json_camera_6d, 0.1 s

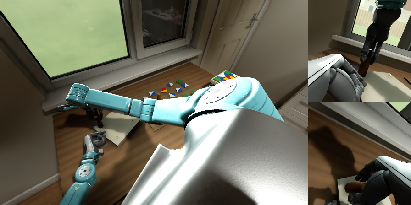R -295 93 633, 3 87 50, -12 -49 86, 35, tips 15 22 125, 21 71 125, 4 72 126. L -263 159 638, 37 -27 89, 86 46 -21, 0, tips 21 -44 80, 17 -48 125, 6 -43 74. Base. Head -57 47. Camera 1383, 0 -69 -73
{"right": {"position": [-0.295, 0.093, 0.633], "rotation": [-0.992, 0.090, -0.087, -0.120, -0.491, 0.863], "gripper": 0.035, "thumb": [0.015, 0.022, 0.125], "index": [0.021, 0.071, 0.125], "middle": [0.004, 0.072, 0.126]}, "left": {"position": [-0.263, 0.159, 0.638], "rotation": [0.351, -0.845, -0.403, 0.862, 0.459, -0.213], "gripper": 0.000, "thumb": [0.021, -0.044, 0.080], "index": [0.017, -0.048, 0.125], "middle": [0.006, -0.043, 0.074]}, "base": [0.000, 0.000, 0.000], "head": [-1.003, 0.813]}

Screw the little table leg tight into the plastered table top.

{"right": {"position": [-0.296, 0.093, 0.634], "rotation": [-0.814, 0.419, -0.402, -0.557, -0.363, 0.747], "gripper": 0.035, "thumb": [0.015, 0.022, 0.125], "index": [0.021, 0.072, 0.126], "middle": [0.004, 0.072, 0.126]}, "left": {"position": [-0.263, 0.168, 0.644], "rotation": [0.352, -0.853, -0.385, 0.862, 0.456, -0.220], "gripper": 0.000, "thumb": [0.022, -0.045, 0.081], "index": [0.016, -0.051, 0.126], "middle": [0.006, -0.043, 0.074]}, "base": [0.000, 0.000, 0.000], "head": [-1.003, 0.813]}
